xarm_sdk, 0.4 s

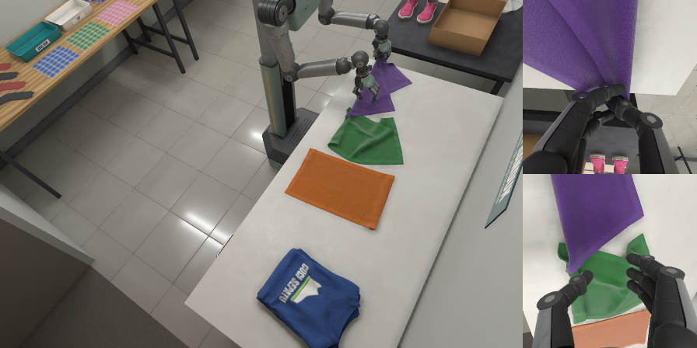R 511 -117 947, 25 5 -97, 95 17 26, 49, tips 0 -35 145, 23 33 147, 0 32 147, -23 33 147. L 432 286 860, 7 24 -97, -100 8 -6, 1, tips 0 7 143, 23 12 141, 0 -12 149, -23 3 143. Base. Camera 895 -1350 2266, -39 38 -84, 83 54 -14
right.set_servo_cartesian([510.9, -117.3, 946.6, 165.1, -0.3, 100.0])
right.set_gripper_position(333)
right.move_thumb(0.0, -34.6, 144.7)
right.move_index(23.0, 32.9, 146.9)
right.move_middle(0.0, 32.5, 146.5)
right.move_ring(-23.0, 33.3, 146.8)
left.set_servo_cartesian([431.9, 285.6, 860.2, -176.6, 14.0, -93.9])
left.set_gripper_position(5)
left.move_thumb(0.0, 6.8, 143.1)
left.move_index(23.0, 11.9, 140.6)
left.move_middle(0.0, -11.7, 148.8)
left.move_ring(-23.0, 2.8, 142.8)
base.move(0.0, 0.0, 0.0)

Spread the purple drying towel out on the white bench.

right.set_servo_cartesian([511.0, -117.5, 946.4, 165.1, -0.3, 100.0])
right.set_gripper_position(337)
right.move_thumb(0.0, -35.2, 145.4)
right.move_index(23.0, 34.0, 147.1)
right.move_middle(0.0, 33.3, 145.7)
left.set_servo_cartesian([434.6, 266.3, 860.4, -176.7, 13.9, -93.9])
left.set_gripper_position(0)
left.move_thumb(0.0, -11.2, 132.0)
left.move_index(23.0, 12.4, 140.5)
left.move_middle(0.0, 8.2, 140.8)
left.move_ring(-23.0, 6.0, 141.5)
base.move(-2.5, 18.6, 0.0)
